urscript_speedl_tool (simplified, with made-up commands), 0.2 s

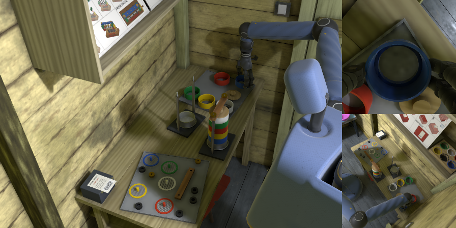R 379 1366 1892, 0 100 1, 31 1 -95, 90, tips 0 -59 176, 15 54 178, -15 53 178. Base. Camera 1432, -3 65 76, 100 5 0

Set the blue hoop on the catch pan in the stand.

speedl(in_tool([-0.034, 0.043, -0.193, 0.00, 0.00, 0.00]), a=5)
rq_move(128)
set_thumb([0.000, 0.000, 0.000])
set_index([0.000, 0.000, 0.000])
set_middle([0.000, 0.000, 0.000])
set_base([0.000, 0.000, 0.00])
